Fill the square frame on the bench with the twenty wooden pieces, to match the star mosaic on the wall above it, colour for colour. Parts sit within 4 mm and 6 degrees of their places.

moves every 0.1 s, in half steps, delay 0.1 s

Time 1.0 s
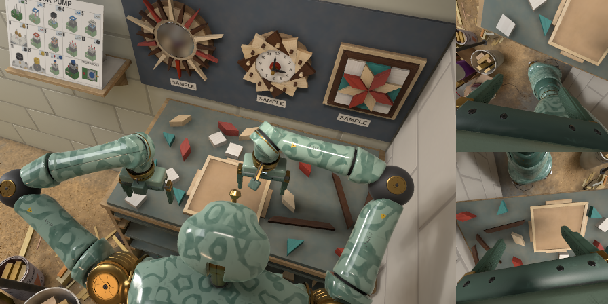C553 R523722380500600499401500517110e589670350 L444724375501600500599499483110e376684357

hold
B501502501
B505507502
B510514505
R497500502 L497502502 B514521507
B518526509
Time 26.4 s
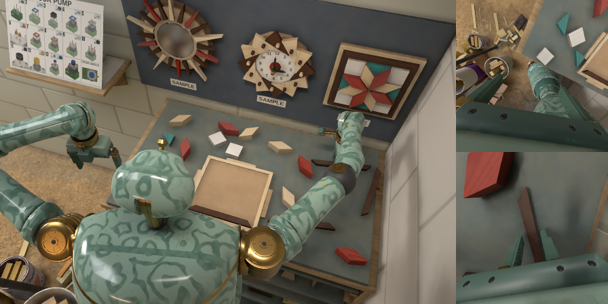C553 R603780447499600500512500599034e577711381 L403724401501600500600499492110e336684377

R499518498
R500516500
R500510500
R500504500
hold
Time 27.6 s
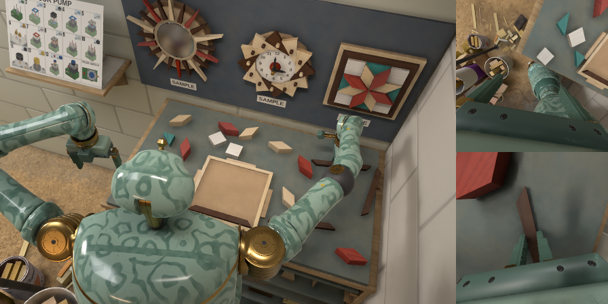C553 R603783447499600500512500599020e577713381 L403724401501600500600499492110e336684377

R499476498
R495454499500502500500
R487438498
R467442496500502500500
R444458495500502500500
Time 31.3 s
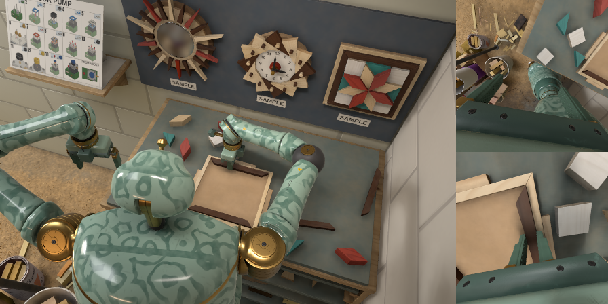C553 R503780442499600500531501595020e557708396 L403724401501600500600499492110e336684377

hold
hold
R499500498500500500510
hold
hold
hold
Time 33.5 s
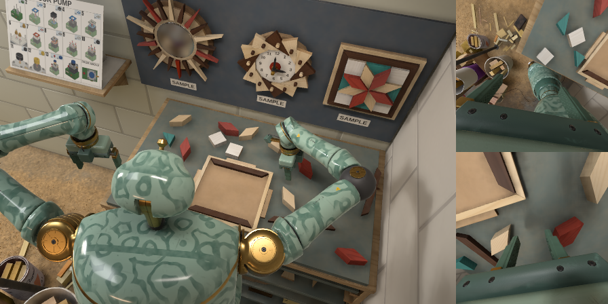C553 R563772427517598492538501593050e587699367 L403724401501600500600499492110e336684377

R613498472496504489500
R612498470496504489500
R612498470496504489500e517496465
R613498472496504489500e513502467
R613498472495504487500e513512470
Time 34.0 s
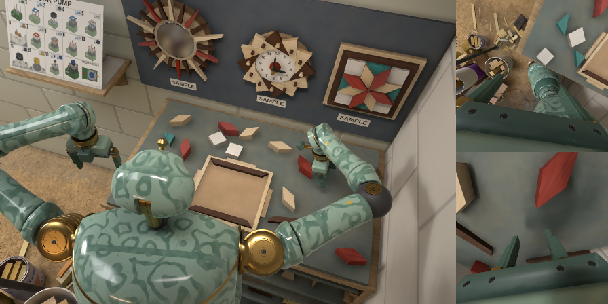C553 R593771419526596488542500591050e592700356 L403724401501600500600499492110e336684377

R615498471495504487500
R613498472494504490500
R613498472494504490500
R605508474496504489500
R594522476497504490500
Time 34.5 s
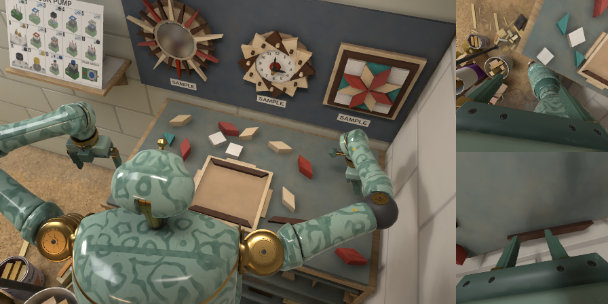C553 R623771411534592482545501589050e594703352 L403724401501600500600499492110e336684377

R573528483498502492500
R550526490499500494500
R528518496500500496500
hold
hold
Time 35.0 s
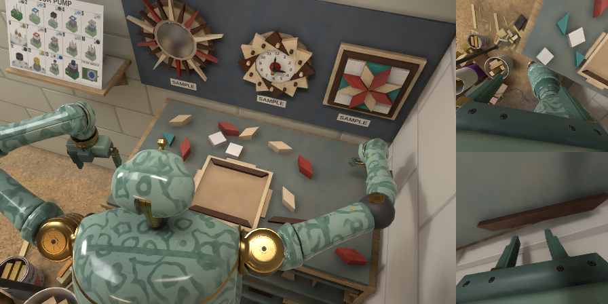C553 R638778408538590479547501588050e593706354 L403724401501600500600499492110e336684377

hold
hold
R500506500
R500512500
R500520500
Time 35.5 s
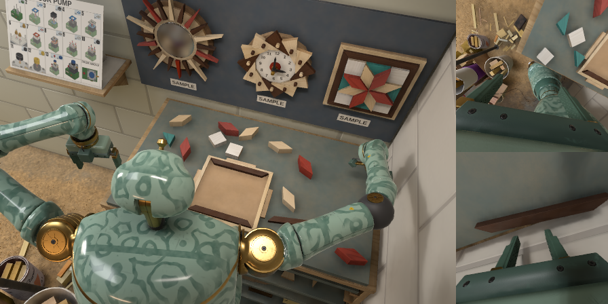C553 R637779408538590479547500588050e593706354 L403724401501600500600499492110e336684377

R500524500
R499518498
R497510499
R494504501
R487500505
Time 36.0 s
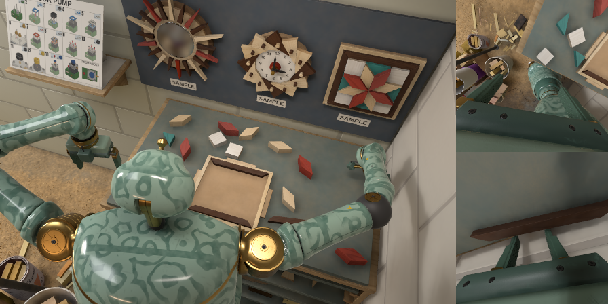C553 R637783408538590479547500588050e593708356 L403724401501600500600499492110e336684377

R473498509
R459498512
R444500516
R439500519
R442500520
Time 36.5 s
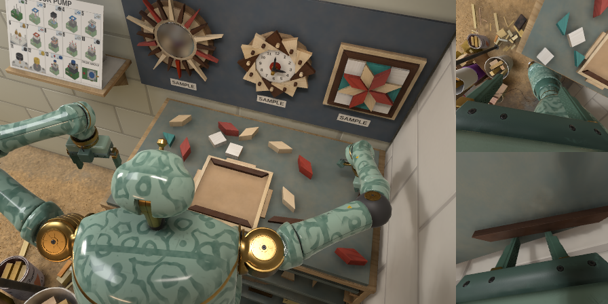C553 R625783412538590480547500588050e592707357 L403724401501600500600499492110e336684377

R452498516
R467498510
R480498505
R494498501
R503496498
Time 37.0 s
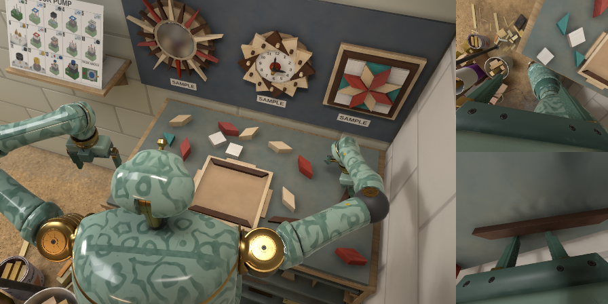C553 R618783414538590479547500588050e592706359 L403724401501600500600499492110e336684377

hold
R503496498
hold
hold
R500490500500502500483
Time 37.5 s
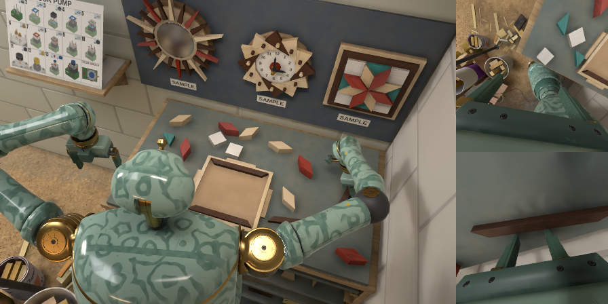C553 R618782414538590479547500588048e592706358 L403724401501600500600499492110e336684377

R498478501501506502500
R498474504502516503500
R499476505503526505500
R497486506504534507500
R497494506507536508500
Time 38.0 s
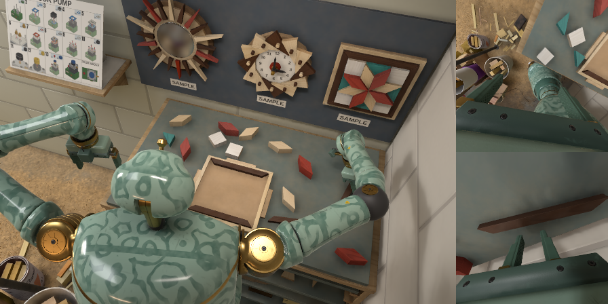C553 R618777415531592475562501579033e591704361 L403724401501600500600499492110e336684377

R496500509509538508500
R497500511508538507500
R499500510508538507500
R497500511508538507500
R498500508510538506500
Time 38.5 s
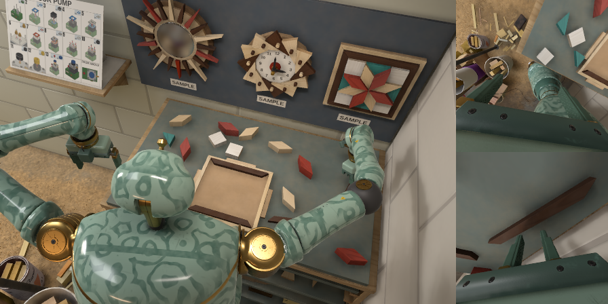C553 R617777418515595474585501552033e588706365 L403724401501600500600499492110e336684377

R497500511510536506500
R497500511509536504500
R498500513511538503500
R498500513511538503500
R500500512510538501500
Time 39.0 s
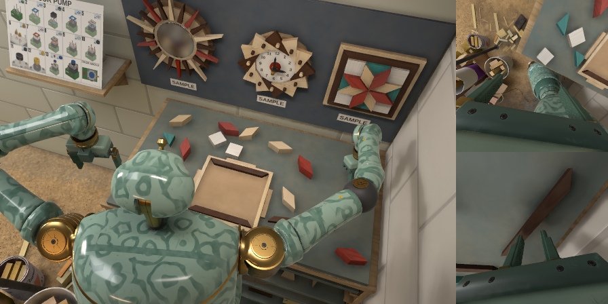C553 R617778421504598480598501520033e587708367 L403724401501600500600499492110e336684377

R500500512512538500500
R500500512512538500500
R500498512512536500500
R501498513511536498500
R501500513511538498500
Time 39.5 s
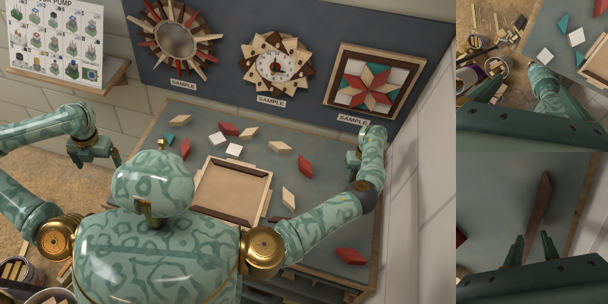C553 R617778425499599490599500486033e588709366 L403724401501600500600499492110e336684377

R501500513511538498500
R502500511511536496500
R502500511510532497500
R502504508508524498500
R501508506505516497500
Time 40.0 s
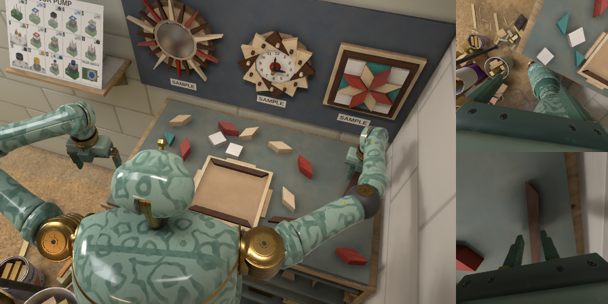C553 R617778428499600499590500456033e589710363 L403724401501600500600499492110e336684377

hold
R500500500500502500500
hold
hold
R503500501500506500500
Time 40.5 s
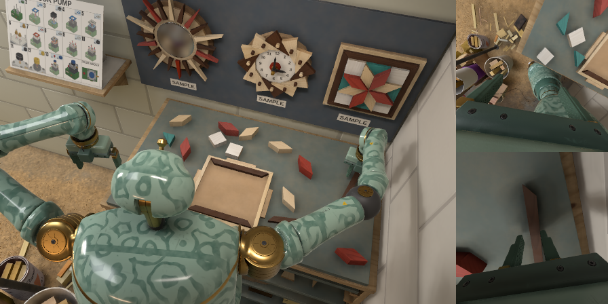C553 R617779429500600500588500453033e589711363 L403724401501600500600499492110e336684377

R507500500500512500500
R507500500500514500500
R507498500500512500500
R505498501
hold
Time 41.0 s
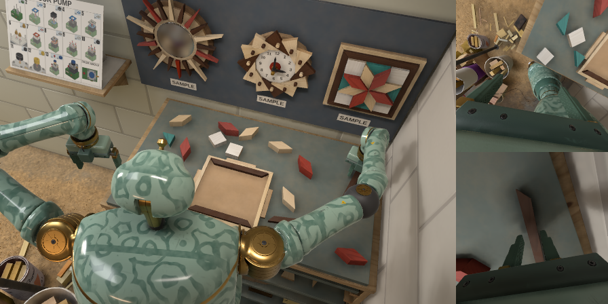C553 R619779429500600499584500445033e589711365 L403724401501600500600499492110e336684377

R500500500500502500500
hold
hold
R500506496
R500514496
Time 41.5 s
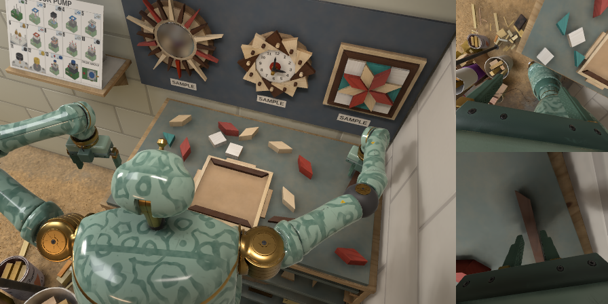C553 R619780429500600499583500444033e589712365 L403724401501600500600499492110e336684377

R500518496
R502516499502500499500
R502510499
R499504498
hold
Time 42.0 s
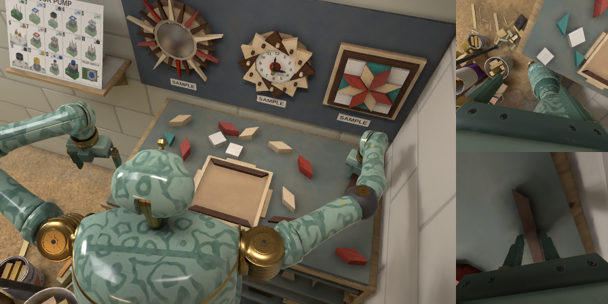C553 R619783429500600500583500444033e589713364 L403724401501600500600499492110e336684377

hold
R502500499
R502500499500500500467
hold
hold
hold
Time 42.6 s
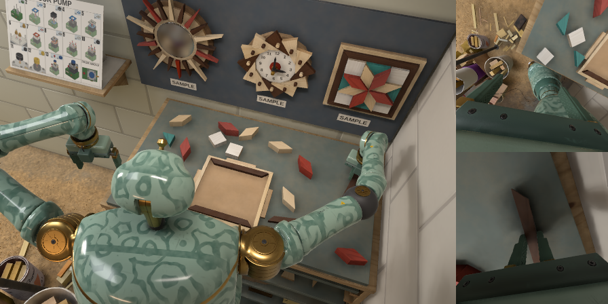C553 R619783429500600500583500444020e589713365 L403724401501600500600499492110e336684377

R497492499
R496482500
R486468499
R467450498500498500500
R444446500500496500500
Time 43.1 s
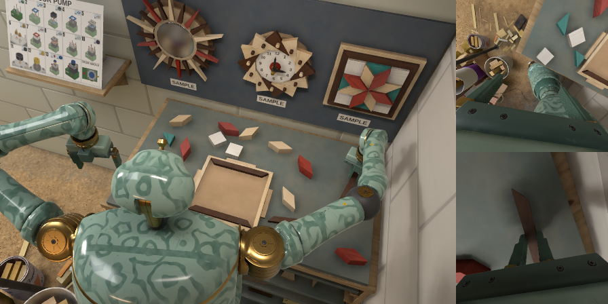C553 R616777429500600500583500445020e590710361 L403724401501600500600499492110e336684377

R421458499498496501500e511474475
R405476499498496501500e508480482
R396490500498494501500
R393496499499494503500
R391500498499494503500
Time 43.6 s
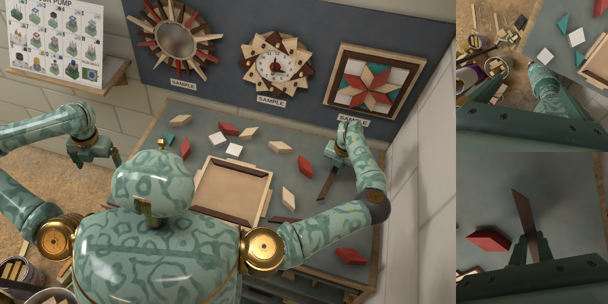C553 R589771429501600500586500449020e592706357 L403724401501600500600499492110e336684377

R391500498501494502500
R392500500500494500500
R392500500498494501500
R390500501499494503500
R392500500499494503500
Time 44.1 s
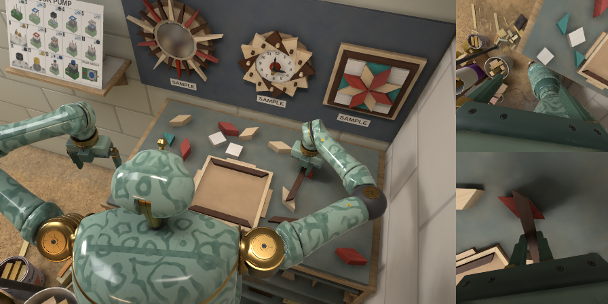C553 R563771429500600500588500453020e590706362 L403724401501600500600499492110e336684377

R392500500501492502500e477496543
R392500500500492500500e471494549
R391498498500494500500
R393498499499494503500
R393500499499494503500
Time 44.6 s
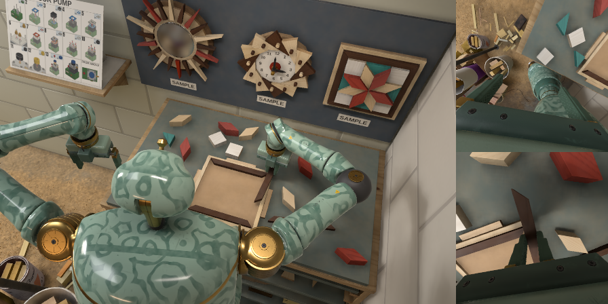C553 R531771429500600500591500460020e582706375 L403724401501600500600499492110e336684377

R393500499500494500500
R392498500500494500500
R392498500501494502500
R392500500501494502500
R393498499501494502500
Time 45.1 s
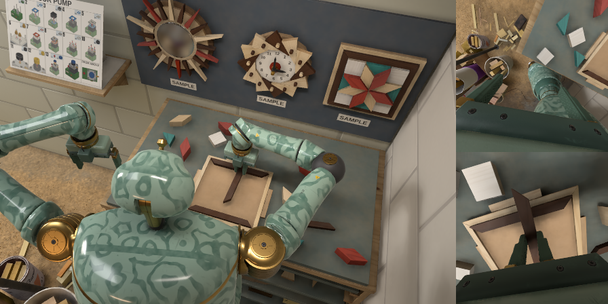C553 R506771429500600500593500464020e566707391 L403724401501600500600499492110e336684377

R393498499500494500500
R401504500500494500500
R411512498
R433518499501496502500
R458518499
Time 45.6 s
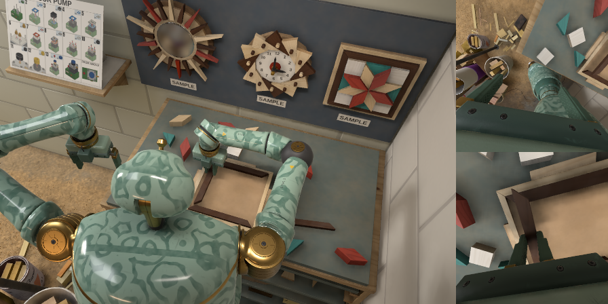C553 R481773429500600500595500468020e547709401 L402724401501600500600499492110e336684377

R478514499
R493508500
hold
R500498500
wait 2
R502502499
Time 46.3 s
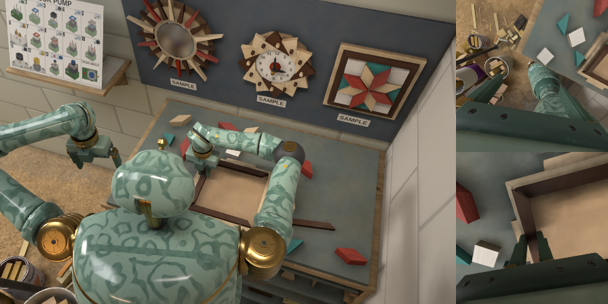C553 R478775429500600500595500469020e545711402 L403724401501600500600499492110e336684377

R502506499
R502510499
R502510499
R502508499
R502508499
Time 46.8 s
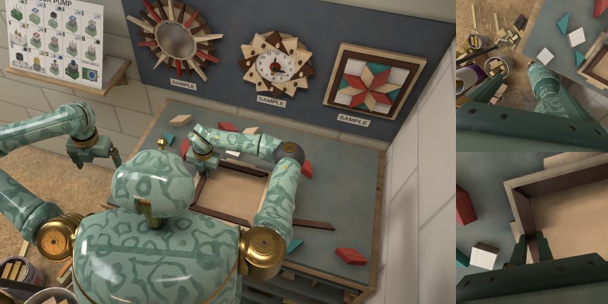C553 R478778429500600500595500469020e545712402 L403724401501600500600499492110e336684377

R502508499
R499508498
R499506498
R497504499
R500504500
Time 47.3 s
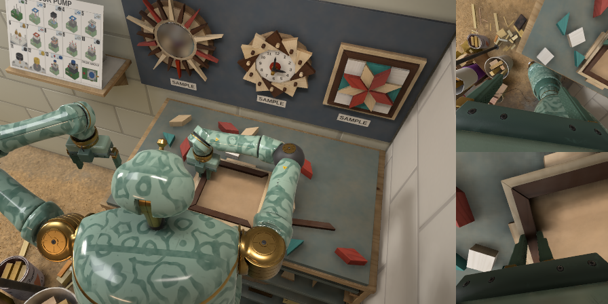C553 R478780429500600500595500469020e545713402 L403724401501600500600499492110e336684377

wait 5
R499498498
hold
hold
hold
R500498500500500500510
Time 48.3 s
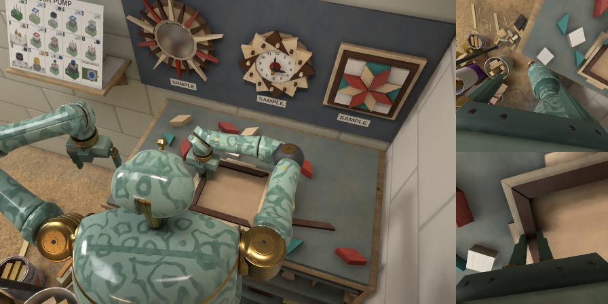C553 R478780429500600500595500469021e545714402 L403724401501600500600499492110e336684377

hold
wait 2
R501496497
R501488497
R500476500
R500462500
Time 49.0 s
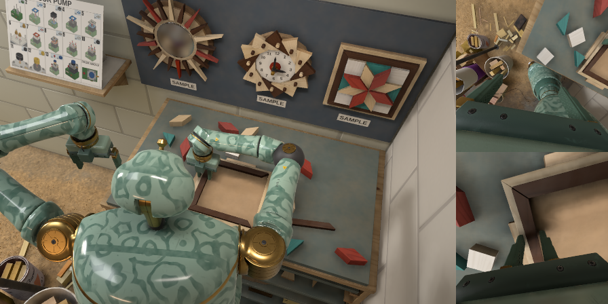C553 R478777429500600500595500469030e545712402 L403724401501600500600499492110e336684377

R502452499
R499446498
R499454498
R499470498
R502484499
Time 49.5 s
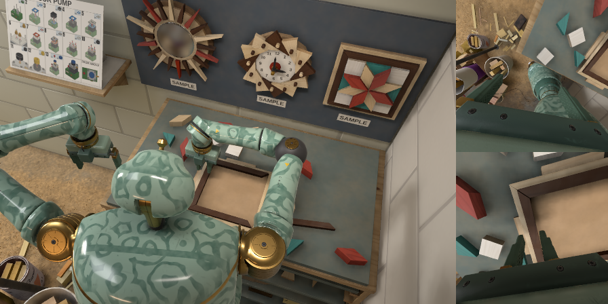C553 R478767429500600500595500469030e545705402 L403724401501600500600499492110e336684377

hold
R500498500
hold
hold
B501504502
B505516508
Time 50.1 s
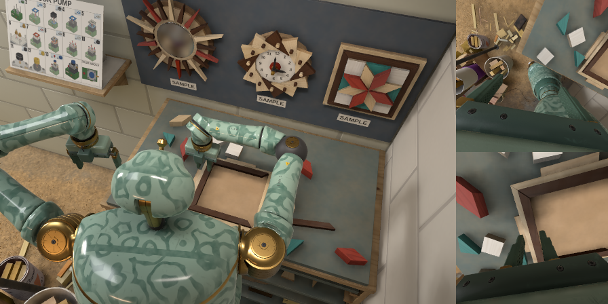C553 R478765429500600500595500469030e545705402 L403724401501600500600499492110e335684377

B509531514
B511540519
B511540519
B509531515
B505515507
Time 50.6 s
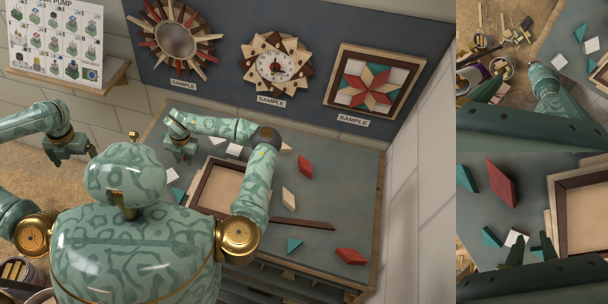C553 R452765437500600500597500475030e522705413 L378724404501600500600499498110e315684376

hold
hold
hold
hold
hold
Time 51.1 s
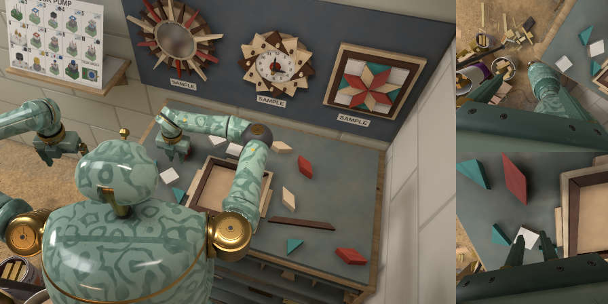C553 R452765437500600500597500475030e521705414 L378724404501600500600499498110e314684376

hold
hold
hold
hold
R493500500500498500521
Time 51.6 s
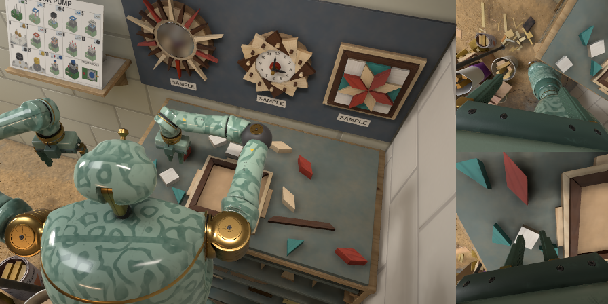C553 R452765437500600500597500475030e521705414 L378724404501600500600499498110e314684376

R482500501500494500500
R463504503500486500500
R446510506500480500500
R430524506500476500500
R421536506500472500500
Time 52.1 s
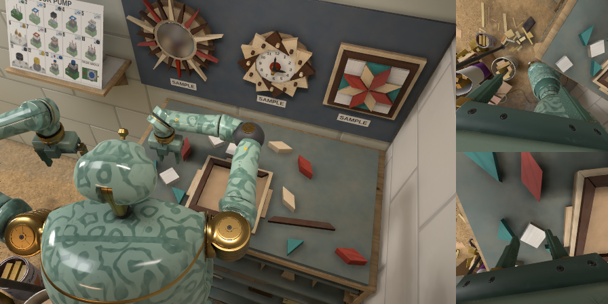C553 R443767438500600499599500486051e510706416 L378724404501600500600499498110e314684376

R425544506500474500500
R436544505501478502500
R455536503501484502500
R473522502501490502500
R489510502
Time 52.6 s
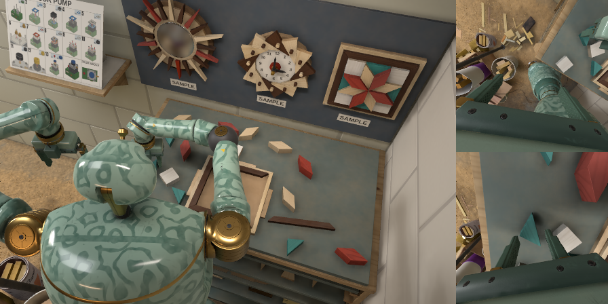C553 R427778440500600499600500506051e494712416 L378724404501600500600499498110e314684376

hold
hold
hold
R502506499
R502514499502500499500
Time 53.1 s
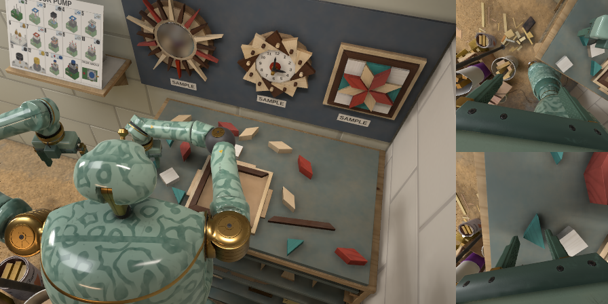C553 R426779440499600499600501507051e494712416 L378724404501600500600499498110e314684376

R503514501
R500508500
hold
hold
R500498500500500500460
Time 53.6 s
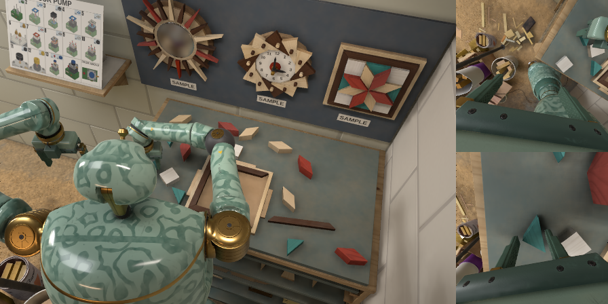C553 R426781440500600500600500507051e494713416 L378724404501600500600499498110e314684376

R502498499500500500460
R502498499500500500460
R500498500500500500490
R500496500500500500490
R499488498500500500490
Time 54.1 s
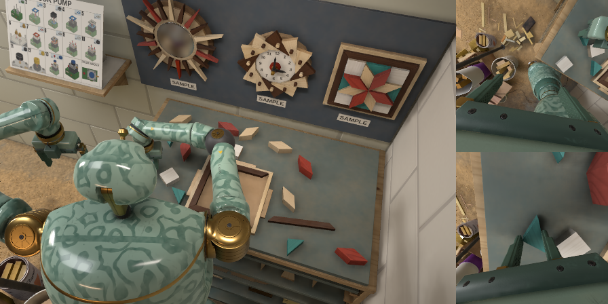C553 R426781440500600500600500507037e494713416 L378724404501600500600499498110e314684376

R502474499
R508456498500496500500
R517444497500492500500
R538452494500484500500
R561470493500476500500
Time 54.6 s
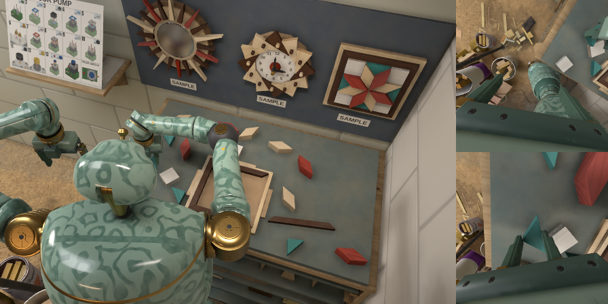C553 R430770440500600500599500513037e499706417 L378724404501600500600499498110e314684376

R581486493498468501500
R590496492497462499500
R593500490499460498500
R595500489499460498500
R595500489499460498500
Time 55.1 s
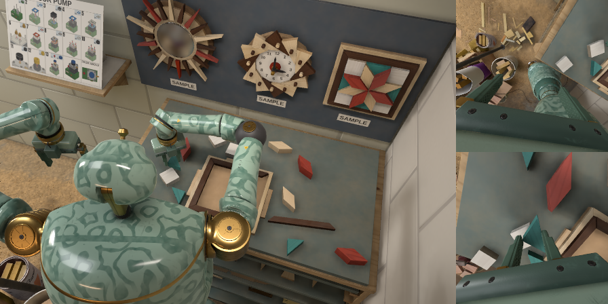C553 R456769437500600500588500548037e521702414 L378724404501600500600499498110e314684376

R596498491500460500500
R594500492500460500500
R596500491499460498500
R596500491499460498500
R595498489499460498500
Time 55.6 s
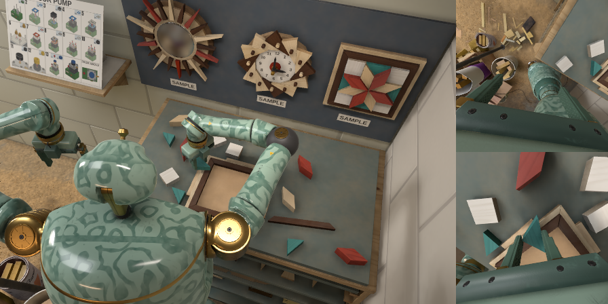C553 R481769435499600500564500577037e543699403 L378724404501600500600499498110e314684376

R593498490499462498500
R593500490499462498500
R589506490500462500500
R580514491500466500500
R560520496499476498500
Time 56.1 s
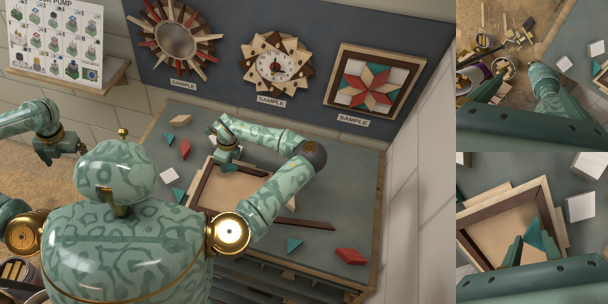C553 R504771432499600500536500593037e559699389 L379724404501600500600499498110e314684376

R537520497499484498500
R517512497
hold
R502500499
hold
hold
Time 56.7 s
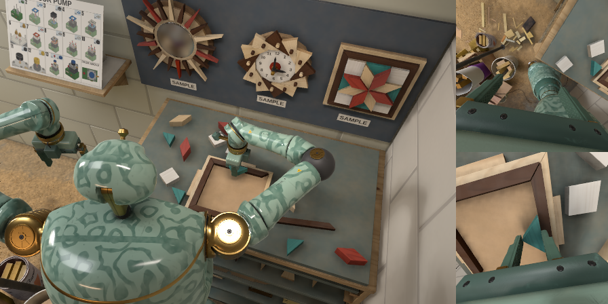C553 R508773432500600499531501595037e561700387 L379724404501600500600499498110e314684376

hold
R497502499
R497504499
R499508498
R499510498
R500516500
